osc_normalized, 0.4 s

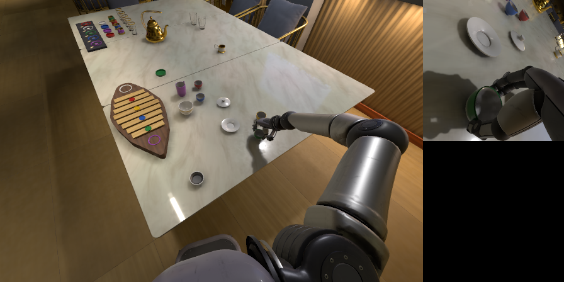R 538 -373 34, 0 0 -100, 95 31 0, 46, tips 14 9 105, 17 68 105, 3 67 106, -8 34 55. Base. Head -15 55. Camera 120 -21 675, 55 -15 -82, -26 -97 0

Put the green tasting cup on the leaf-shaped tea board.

[0.012, -0.005, 0.262, 0.000, 0.000, 0.000, 0.22, 0.000, 0.000, 0.000, 0.000, 0.000, 0.000, 0.000, 0.000, 0.000, 0.000, 0.000, 0.000, 0.000, 0.000, 0.000, 0.000, 0.000]
